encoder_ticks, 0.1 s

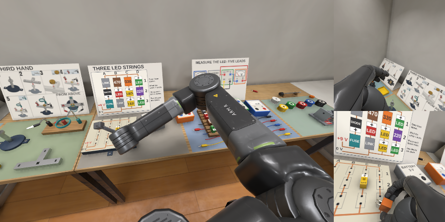R joints 93 17 -110 110 45 -89 149, 476 -25 53, 22 25 -94, 75 -66 0, 30, tips 15 25 124, 23 69 125, 6 69 125, -10 41 66, -21 39 60. L joints 62 74 -11 134 49 -95 99, 435 370 440, 77 -22 -60, -50 -79 -35, 96, tips 15 12 123, 21 -106 124, 4 -106 125, -13 -107 122, -28 -104 102. Torso joints 265. Base. Head -25 40. Camera 100 -34 560, 65 -33 -69, -43 -90 3
3106,2246,795,3302,2554,1033,3739,30,15,25,124,23,69,125,6,69,125,-10,41,66,-21,39,60,2756,2895,1924,3574,2600,967,3177,96,15,12,123,21,-106,124,4,-106,125,-13,-107,122,-28,-104,102,265,0,0,2048,1758,2504

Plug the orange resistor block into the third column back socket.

3074,2294,780,3362,2422,1059,3832,30,14,25,124,23,69,125,6,69,125,-10,41,66,-21,39,60,2755,2895,1924,3574,2600,967,3177,96,15,12,123,21,-106,124,4,-106,125,-13,-107,122,-28,-104,102,265,0,0,2048,1760,2503
